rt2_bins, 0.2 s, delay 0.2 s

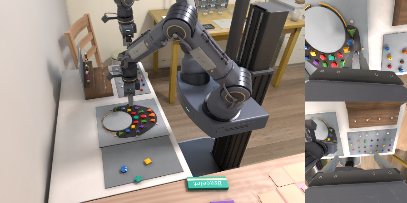R 408 -179 1035, 0 0 -100, 0 -100 0, 110. L 430 -28 837, 0 0 -100, -22 -97 0, 19. Camera 555 830 1497, -21 -77 -61, -97 26 0

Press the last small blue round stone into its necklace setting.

0 128 128 128 128 128 128 0 125 128 140 128 128 128 118
